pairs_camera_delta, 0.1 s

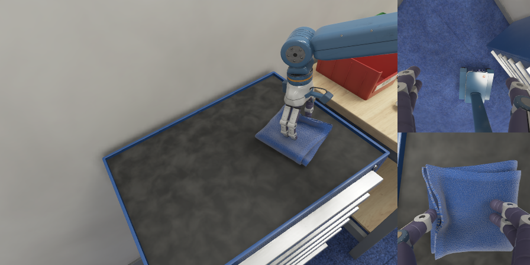R 290 -26 735, 25 72 64, -68 60 -41, 81, tips 0 -50 145, 12 48 147, -12 48 147. L -200 447 143, 12 64 76, 26 -76 60, 126, tips 0 75 145, 12 -74 147, -12 -74 147. Camera 1584, -13 -64 -76

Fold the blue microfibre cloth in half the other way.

R: position x=+4 y=-2 z=+1 rotation rx=+0.0 ry=+0.1 rz=+0.0 grip=-1 thumb thumb_x=+0 thumb_y=+0 thumb_z=+0 index index_x=+0 index_y=+0 index_z=+0 middle middle_x=+0 middle_y=+1 middle_z=-1 | L: position x=+0 y=+0 z=+0
